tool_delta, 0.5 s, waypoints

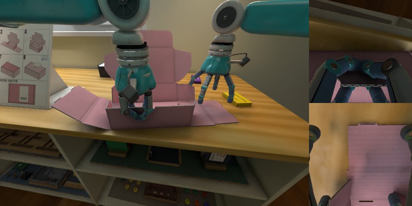R 191 179 365, 0 100 1, -67 1 -74, 122, tips 0 -68 123, 68 0 123, 0 68 123, -71 0 121. L -40 174 232, 0 100 5, -65 4 -76, 0, tips 0 6 121, 8 0 122, 0 -7 123, -7 0 123. Base. Head 0 31. Camera 224, 0 51 86, 100 0 0

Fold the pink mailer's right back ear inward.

R486569507498501499503t500491497i510500497m500510497r492500498 L501501510499500499501t500472475i462500459m500539455r540500455 B500500500 E501500
